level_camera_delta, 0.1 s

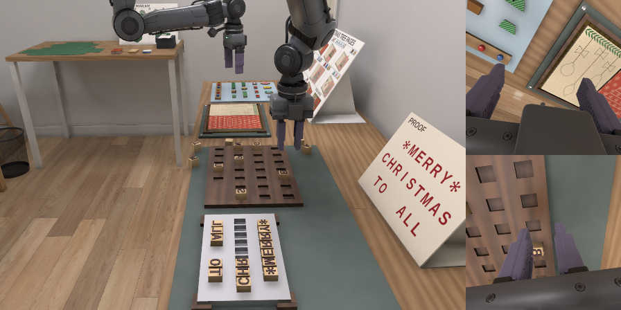R 133 381 858, 0 100 0, 100 0 9, 30. L 0 318 1420, 0 100 0, 36 0 -93, 94. Base. Camera 465, 0 43 90, 100 1 0

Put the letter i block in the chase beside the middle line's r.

R521503560500498500500 L500500500500500500500 B500500500
